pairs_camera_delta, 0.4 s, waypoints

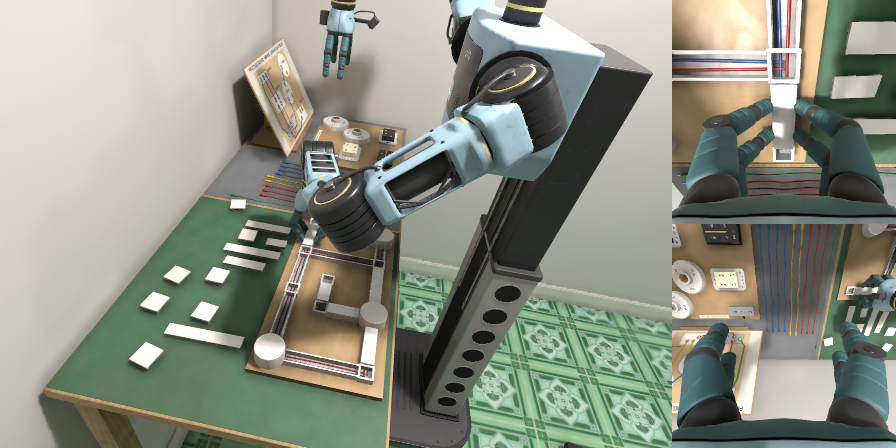R 2 -414 1008, -11 78 61, -15 60 -79, 112, tips 19 -66 131, 19 66 131, -19 66 131, -19 -66 131. L -64 24 975, -11 78 62, -98 -19 7, 18, tips 19 17 130, 19 -18 130, -19 -17 130, -19 17 130. Base. Camera 658, 10 -78 -62

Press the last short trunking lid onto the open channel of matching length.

R: position x=-2 y=+0 z=+1 rotation rx=-0.1 ry=+0.1 rz=-0.1 | L: position x=+0 y=+0 z=+0 rotation rx=-0.2 ry=+0.1 rz=-0.1 grip=-15 thumb thumb_x=+0 thumb_y=-23 thumb_z=-11 index index_x=+0 index_y=+34 index_z=-20 middle middle_x=+0 middle_y=+34 middle_z=-20 ring ring_x=+0 ring_y=-34 ring_z=-20 | base forward=+0 left=+0 turn_left=+0.0
